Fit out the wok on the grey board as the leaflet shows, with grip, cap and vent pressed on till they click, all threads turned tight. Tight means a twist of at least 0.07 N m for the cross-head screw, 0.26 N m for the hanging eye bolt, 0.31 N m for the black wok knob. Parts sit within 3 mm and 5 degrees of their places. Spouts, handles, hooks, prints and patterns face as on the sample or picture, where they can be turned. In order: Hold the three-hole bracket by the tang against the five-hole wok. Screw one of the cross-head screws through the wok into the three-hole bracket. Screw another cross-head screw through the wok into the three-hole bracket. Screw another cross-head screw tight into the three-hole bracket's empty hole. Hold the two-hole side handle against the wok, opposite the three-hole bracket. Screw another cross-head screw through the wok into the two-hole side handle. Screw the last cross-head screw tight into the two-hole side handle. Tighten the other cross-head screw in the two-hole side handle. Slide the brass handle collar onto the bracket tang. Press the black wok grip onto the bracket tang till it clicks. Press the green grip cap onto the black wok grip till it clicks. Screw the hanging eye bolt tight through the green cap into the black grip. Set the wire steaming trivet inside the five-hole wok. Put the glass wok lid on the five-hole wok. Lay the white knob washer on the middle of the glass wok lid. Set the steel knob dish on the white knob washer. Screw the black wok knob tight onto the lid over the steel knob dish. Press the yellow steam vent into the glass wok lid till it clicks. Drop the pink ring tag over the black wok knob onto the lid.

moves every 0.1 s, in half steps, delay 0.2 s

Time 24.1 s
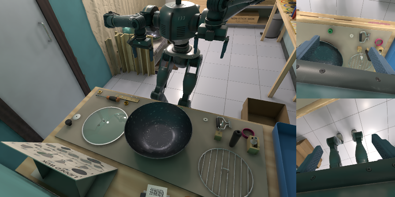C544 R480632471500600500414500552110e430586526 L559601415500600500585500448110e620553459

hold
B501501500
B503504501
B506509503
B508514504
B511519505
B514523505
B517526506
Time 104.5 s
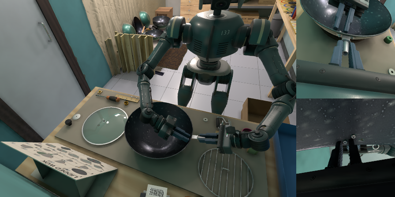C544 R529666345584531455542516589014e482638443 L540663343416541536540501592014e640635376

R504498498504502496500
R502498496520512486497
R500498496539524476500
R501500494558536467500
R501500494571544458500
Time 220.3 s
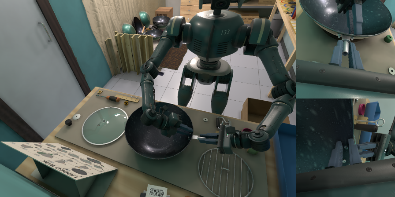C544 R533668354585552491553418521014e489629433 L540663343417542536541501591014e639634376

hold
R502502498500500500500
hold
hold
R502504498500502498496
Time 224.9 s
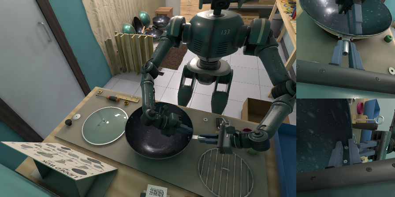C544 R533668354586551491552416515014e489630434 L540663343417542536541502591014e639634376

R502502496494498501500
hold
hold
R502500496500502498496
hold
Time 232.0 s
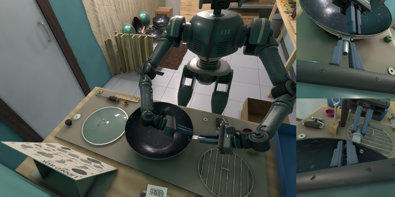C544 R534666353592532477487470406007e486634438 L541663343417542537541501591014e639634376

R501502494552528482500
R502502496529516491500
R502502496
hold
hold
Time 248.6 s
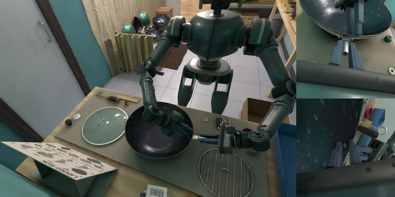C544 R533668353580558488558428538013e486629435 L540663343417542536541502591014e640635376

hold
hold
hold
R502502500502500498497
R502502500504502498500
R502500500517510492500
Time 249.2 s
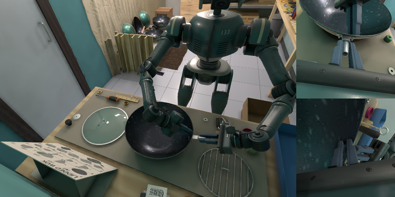C544 R533668353580559487559429538007e486629435 L540663343417542537541501591014e639635376

R504500500534518486500
R504498502549526480500
R504498500557530475500
R504498500562532473500
R504496500562534473500
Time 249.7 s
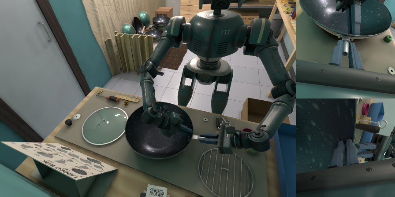C544 R533668353583554490555418516007e488629434 L540663343417542537541501591014e639634376

R504496500555530476504
R504496500545524481500
R504496500527516489500
hold
hold
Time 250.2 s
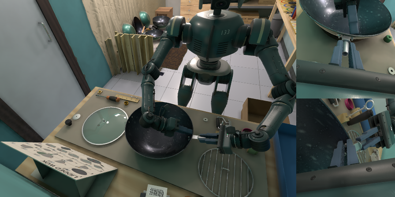C544 R533668354591541489534414462008e490631433 L540663343417542537541501591014e639634376

hold
hold
hold
R504498500500500498510
R504498500500500498508
hold
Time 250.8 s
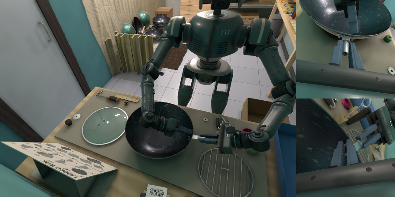C544 R533668354591540488532415457008e490632434 L540663343417542537541501591014e639634376

hold
R502500498490492503500
R500502500466480512500
R500502500443468522500
R498504498424458527500
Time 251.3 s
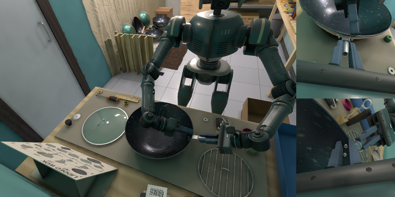C544 R534667354591541489534414463015e490631433 L540663343417542537541501591014e639634376

R498504496422458531500
R498504496430464532500
R500502496451476524500
R500504498476488513500
hold
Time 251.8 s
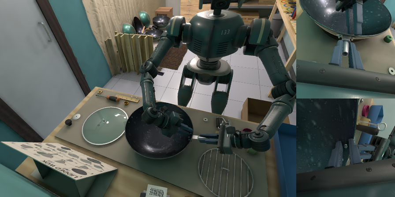C544 R533668354582557489557424532015e488629434 L540663343417542536541501591014e639635376

R500504500498500502500
hold
hold
R500506500500500500494
hold
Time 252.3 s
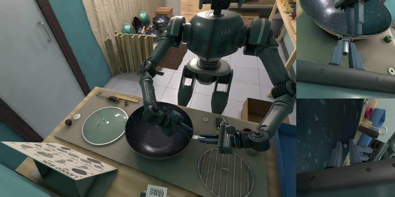C544 R533668354580558488558428538015e486629435 L540663343417542536541501591014e640635376

R502502500500500500497
hold
hold
hold
R502502500500500500497
hold
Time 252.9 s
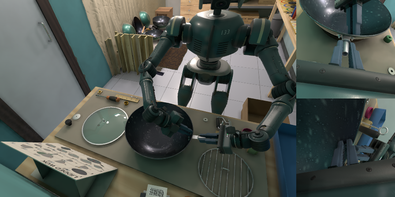C544 R533668354580558488558428538007e486629435 L540663343417542537541501591014e639635376

R502500500508504497500
R502500500525512491500
R504500500542522483500
R504498500553528478500
R504498500559532475500
R506496501562534473500
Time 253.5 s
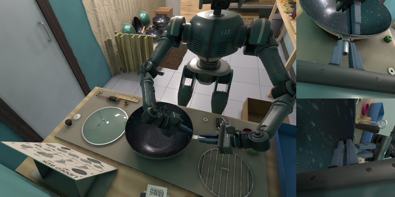C544 R533668354584554490555418516007e488629434 L540663343417542537541501591014e639635376

R506496501557532475500
R504496500551528478500
R504496500536520484500
R504496500519510490500
hold
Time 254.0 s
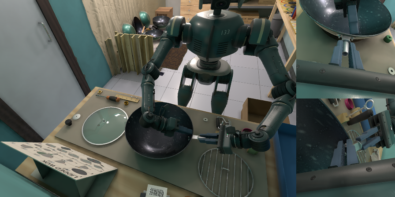C544 R533668353591541489534414462007e490631433 L540663343417542537541501591014e639635376

R504498500
hold
R504498500500500498508
hold
hold
R502502500502500500500
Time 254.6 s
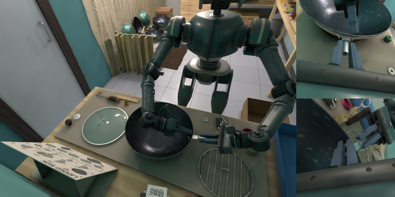C544 R533667353591539488531415458010e490632433 L540663343417542537541501591014e639635376

R502502500489494505500
R500504502466480512500
R500504502443468522500
R498504500426460528500
R498504498424458531500
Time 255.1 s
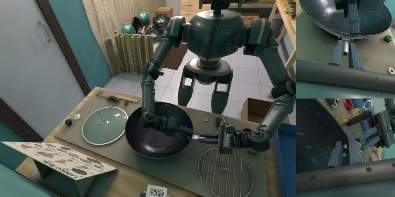C544 R534667354590542490537412469015e490631433 L540663343417542537541501591014e639634376

R498504496430464532500
R500502496451476524500
R500504498476488513500
hold
R500506500
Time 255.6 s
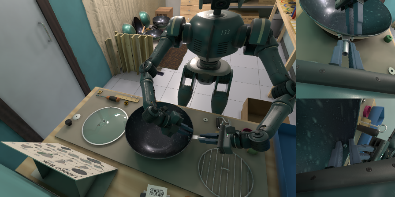C544 R533668354581558488558426535015e487629435 L540663343417542536541501591014e639635376

hold
R500506500502502500494
hold
hold
R502502500500500500497
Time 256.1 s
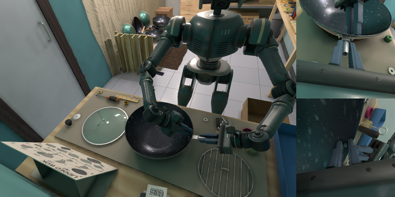C544 R533668353580559487559428538008e486629435 L540663343417542537541501591014e639635376

hold
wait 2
R502502500500500500497
R502502500511504495500
R504500502525512489500
R504500502542522483500
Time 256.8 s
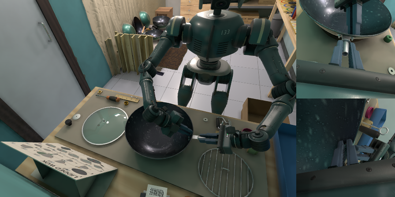C544 R533668353580559487559428538007e486629435 L540663343417542537541501591014e639635376

R504498500555528478500
R506496501561532475500
R506496501562536473504
R504496500558534473500
R504496500551528476500
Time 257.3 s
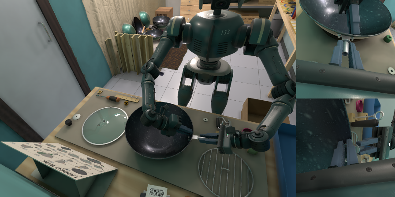C544 R533668354587549491548413492007e490629433 L540663343417542537541501591014e639634376

R504496498536520484500
R504498498517510492500
hold
hold
R504498500502500498510
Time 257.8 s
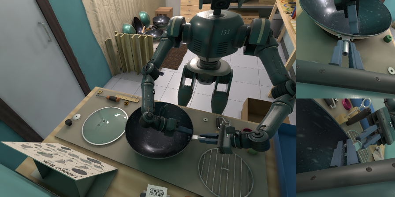C544 R533668354591540488532415458007e490632434 L540663343417542537541501591014e639634376

R504498500502500498508
R502500500
hold
R500502500490494503500
R500504500466482512500
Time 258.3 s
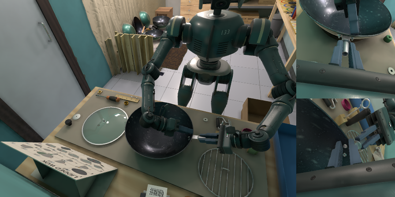C544 R534667354591539489531415457015e490632433 L540663343417542537541501591014e639634376

R500504500443468522500
R498504500426460528500
R498504498424458531500
R498504496430464532500
R500502496449476524500
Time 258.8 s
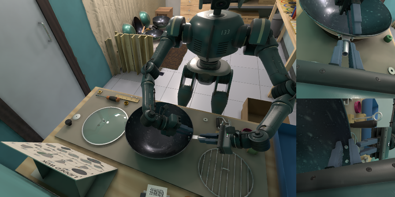C544 R533668354586550491550414506015e490630433 L540663343417542537541501591014e639634376

hold
R500504500494498503500
hold
hold
R500504500500500500503
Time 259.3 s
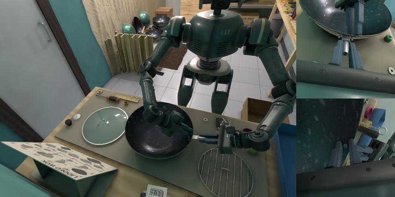C544 R533668354580558487558428538015e486629435 L540663343417542536541501591014e639634376

hold
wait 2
R494500501
R485490504 L500500500502498502500
R475482507 L500500500
R469476508502502502500
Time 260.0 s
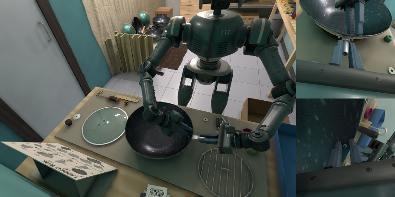C544 R533668354581558488558428539017e486629435 L540663343417542537541501591014e639634376

R479482506
R490492501
R498498500
hold
hold
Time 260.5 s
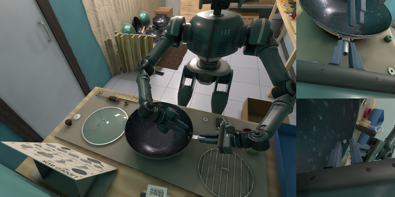C544 R528664355580559488559428538018e483627437 L540663343417542536540501591014e640635376

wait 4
R500500498500500500514 L500500500502500500518
hold
hold
L500500500500500502500
hold
hold
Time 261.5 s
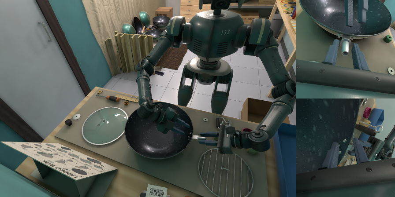C544 R528664355580559488559428538032e483627437 L540663343417542537541500591032e639634376

hold
hold
R504498502494494503500 L504496498
R509496505482486512500 L513488495
R515492508469472521500 L523476491
R521490511458460529500e490476499 L536466488498500498500
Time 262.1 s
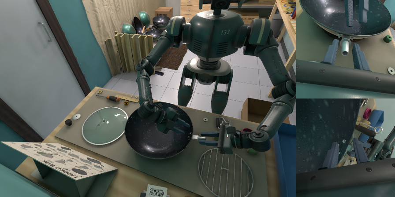C544 R528663355579560488559431542032e483627437 L541663343417541537541501591032e640635376

R525488513454448533500 L547454491497500492500
R526486517456440533500 L558442501494500485500
R528488517460436532500 L571438510490500479500
R528488517462436532500 L582436518489500473500
R532486518462434532500 L594446525487500470500
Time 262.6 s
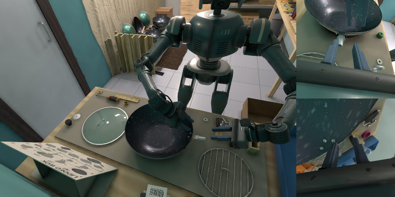C544 R534660359565576494543470585032e482622436 L553651342420549535540501591032e649628375

R534488518462432532500 L603462528488500468500
R538490517462432532500 L609478531488500468500
R544492519464432532500 L613490531488500468500
R552494524468430532500 L615498534488502468500
R565498528474428531500 L617502534488502468500
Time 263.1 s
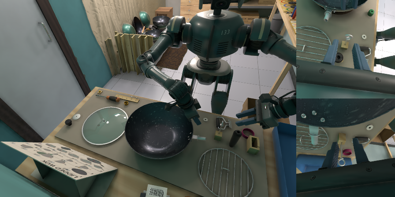C544 R543657363542591497487509599032e485615431 L579640349437573527540501592032e670615379

R573508531480426530500 L615504532487502470500
R578520535486424531500 L615504532487502470500
R582538538491424529500 L617504534488502468500
R582556538495424528500 L617504534490500469500
R569568530497434524500 L617504532489500471500
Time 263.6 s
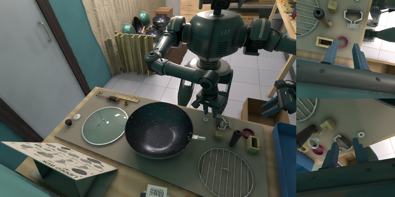C544 R562660372516599498424513564032e496609424 L610641358460590517541501591032e689608392

R548572520498454518500 L617506532487502470500
R527564511501476508500 L613512531488502468500
R509548505 L609518531489500471500
R502530500500500500500 L595520527491500475500
L576518521492500479500
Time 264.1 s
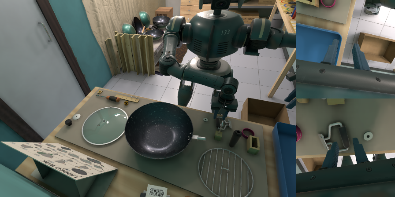C544 R575677378500600500403500525032e513613419 L641644366487599505541501591032e703602410

L549512514494500485500
R498500500500500500500 L521506507
hold
hold
hold
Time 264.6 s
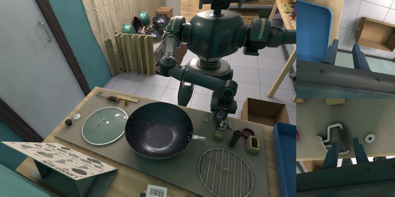C544 R575679378500600500403500525032e513615419 L655647371500600500541500591032e708598424

hold
R502504500
R504510502500498500500
R504518502
R504520502500498500500
R502522500
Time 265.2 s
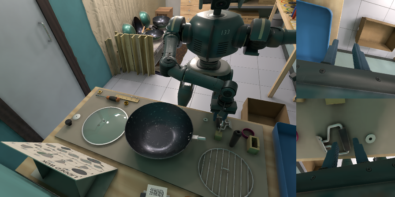C544 R576680378500600500403500525032e514615419 L655647370500600500541500591032e708599423

R500520498
R500518500
R500514500
R500508500
hold
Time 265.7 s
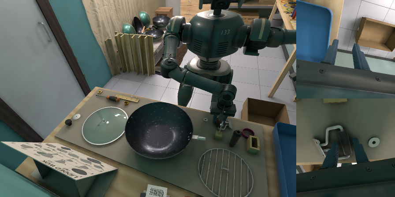C544 R576685378500600500403500524032e514618419 L655647370500600500541500591032e708599423

hold
R500500500500500500468
hold
hold
hold
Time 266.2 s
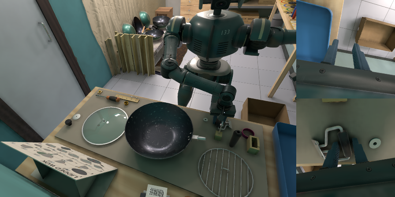C544 R576687378500600500403500524026e515619419 L655647370500600500541500591032e708599423

hold
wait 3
R500490500
R500476500
R500456500
R503444506
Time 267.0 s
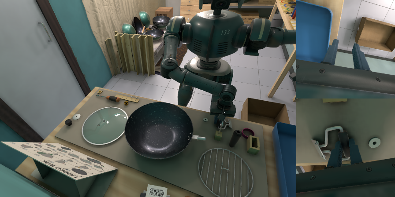C544 R576685378500600500403500524017e515618419 L655647370500600500541500591032e708599423

R514448532
R529462564
R537480581
R537494583
R532500572
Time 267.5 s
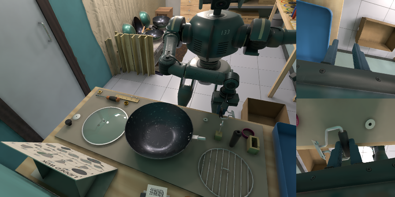C544 R580673387500600500403500524017e512612419 L655647370500600500541500591032e708599423

R524500553
R513500528
R505500509
hold
R500500500
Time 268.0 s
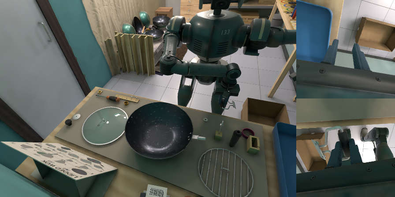C544 R586673401500600500403500524017e513612419 L655647370500600500541500591032e708599423

hold
B500498500
B501494500
B502490500
B503486500
B503482500
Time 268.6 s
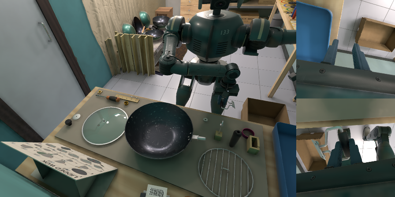C544 R585673401500600500403500524017e513613419 L654647371500600500541500591032e707599424

B503479500
B504475500
B505472500
B505469500
B506467500
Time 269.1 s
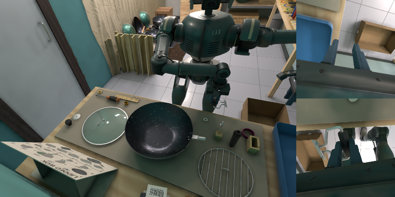C544 R574673404500600500403500524017e503613421 L643647374500600500541500591032e698599426

B506465500
B506464500
B506462500
B507461500
B507461500
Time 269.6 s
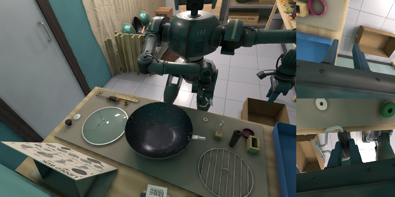C544 R556673409500600500403500524017e485613426 L625647378500600500541500591032e680599431

B507461500
B506462500
B506463500
B506464500
B506466501
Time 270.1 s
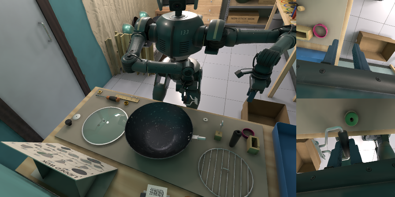C544 R536673414500600500403500524017e465613431 L604647384500600500541500591032e659599436

B506468501
B505471500
B504473500
B504477500
B504480500
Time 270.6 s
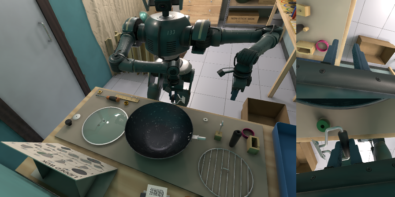C544 R519673418500600500403500524017e447613435 L587647388500600500541500591032e642599441

B503484500
B502488500
B501492500
hold
hold
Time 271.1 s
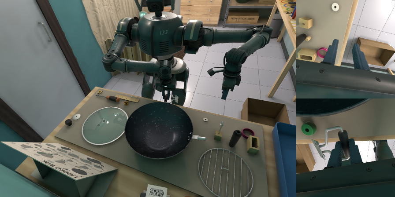C544 R510673421500600500403500524017e438613438 L579647390500600500541500591032e632599443

hold
hold
hold
R487482494502502502500
R473460489502502504500
